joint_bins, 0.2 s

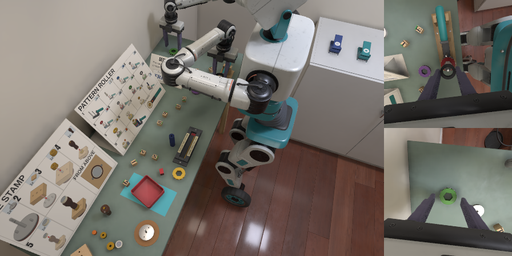R joints 94 23 -113 52 -74 76 -61, 613 -228 867, 0 0 -100, -100 4 0, 73. L joints 92 6 -85 119 -86 94 25, 260 -32 952, 0 0 -100, -100 -2 0, 43. Torso joints 354. Base. Camera 25 859 1859, 22 -51 -83, -92 -40 0

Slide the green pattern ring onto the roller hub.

121 126 127 125 126 122 127 145 122 128 119 129 118 123 128 66 128 128 128 128
